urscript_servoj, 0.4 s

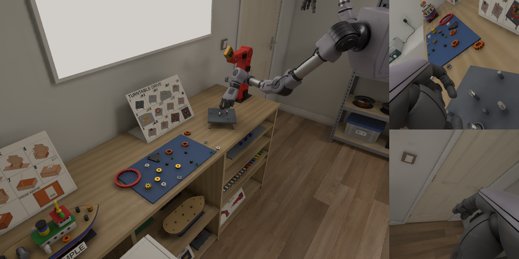R joints 78 -23 73 161 115 -172, 622 38 645, 0 0 -100, 100 0 0, 96, tips 15 -12 123, 26 105 124, 5 106 125, -16 106 122, -40 102 103. L joints 23 25 57 -10 -101 119, 413 587 116, 0 1 -100, 68 -73 0, 15, tips 15 -25 108, 23 -67 110, 5 -43 74, -11 -40 66, -27 -38 60. Torso joints 762. Base. Camera -960 1043 891, 82 -15 -54, -18 -98 0
servoj([1.3624, -0.4061, 1.2660, 2.8081, 2.0032, -3.0101]) # right
rq_move(0) # right
set_thumb([0.015, -0.012, 0.123]) # right
set_index([0.026, 0.105, 0.124]) # right
set_middle([0.005, 0.106, 0.125]) # right
set_ring([-0.016, 0.106, 0.122]) # right
set_little([-0.040, 0.102, 0.103]) # right
servoj([0.4001, 0.4281, 0.9878, -0.1699, -1.7585, 2.0760]) # left
rq_move(215) # left
set_thumb([0.015, -0.025, 0.108]) # left
set_index([0.023, -0.067, 0.110]) # left
set_middle([0.005, -0.043, 0.074]) # left
set_ring([-0.011, -0.040, 0.066]) # left
set_little([-0.027, -0.038, 0.060]) # left
set_torso([0.762])
set_base([0.000, 0.000, 0.0000])

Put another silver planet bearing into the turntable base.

servoj([1.3628, -0.4061, 1.2657, 2.8073, 2.0026, -3.0107]) # right
servoj([0.0097, 0.6732, 1.3088, 0.0657, -1.5703, 1.8945]) # left
rq_move(214) # left
set_index([0.023, -0.068, 0.110]) # left
set_middle([0.005, -0.043, 0.073]) # left
set_little([-0.027, -0.038, 0.059]) # left
set_base([0.000, 0.000, 0.0001])
